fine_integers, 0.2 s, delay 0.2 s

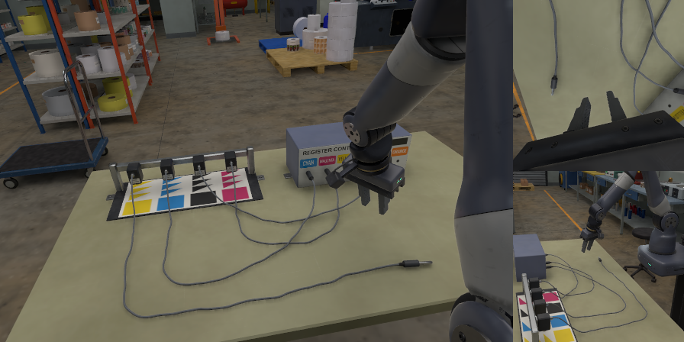R 475 -78 99, 16 -27 -95, 85 52 0, 32. Base. Camera -51 247 545, 85 -11 -52, -16 -99 -5
47463,-7757,9893,14016,24914,-2242,3247,0,0,0

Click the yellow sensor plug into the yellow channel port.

41497,-10041,8161,17929,22543,-2839,3247,-6,1,0
